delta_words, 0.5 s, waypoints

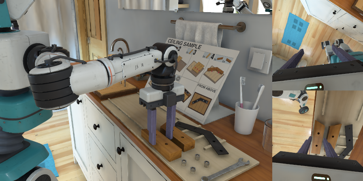R 73 394 619, 0 100 -1, 87 0 49, 53. L -649 216 1182, 0 100 0, 90 0 -43, 128. Base. Camera 439, 0 36 93, 100 1 0

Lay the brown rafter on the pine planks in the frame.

R down 10 ccw 1 close 40 L right 0 B500500500
